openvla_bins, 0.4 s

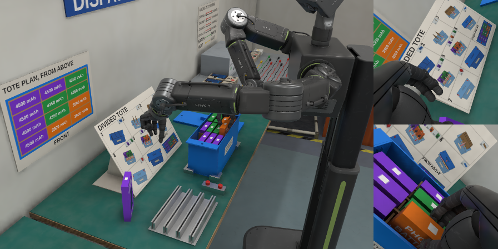R 159 2 1428, -2 88 47, -93 -19 32, 16, tips 13 24 104, 20 53 105, 5 52 106, -9 34 49, -17 32 45. L -93 35 1078, -2 88 47, 52 41 -75, 36, tips 12 -15 104, 20 -64 105, 5 -63 105, -8 -34 55, -18 -33 50. Base. Camera 839, 2 -88 -47

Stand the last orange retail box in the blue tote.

128 128 128 128 128 128 64 126 111 133 129 137 131 128 138 132 128 128 128 128 127 128 114 142 132 129 97 111 148 128 132 128 128 123 128 128 123 128 128 128 128 128 128 128 128 128 128
